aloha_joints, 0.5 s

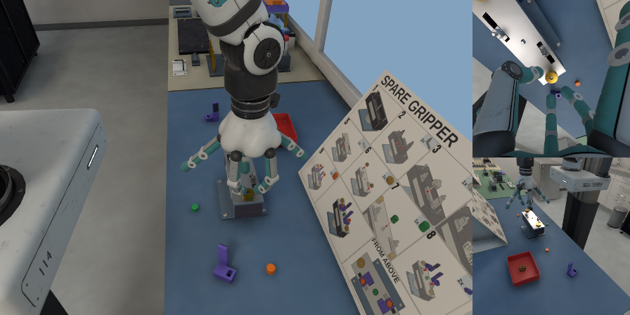R joints -26 17 131 0 32 112, 410 174 132, 0 0 -100, 8 -100 0, 38, tips 0 -33 147, 113 -37 129, 14 20 147, -14 19 147, -112 -36 130. Torso joints 760. Camera 364 -261 548, 4 77 -64, 100 -6 0
[-0.461, 0.291, 2.284, -0.006, 0.563, 1.953, 0.24, 0.000, -0.033, 0.147, 0.113, -0.037, 0.129, 0.014, 0.020, 0.147, -0.014, 0.019, 0.147, -0.112, -0.036, 0.130, 0.760]

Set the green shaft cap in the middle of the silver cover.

[-0.461, 0.291, 2.284, -0.006, 0.564, 1.953, 0.13, 0.000, -0.022, 0.147, 0.113, -0.036, 0.129, 0.012, 0.016, 0.147, -0.012, 0.016, 0.147, -0.112, -0.036, 0.129, 0.760]
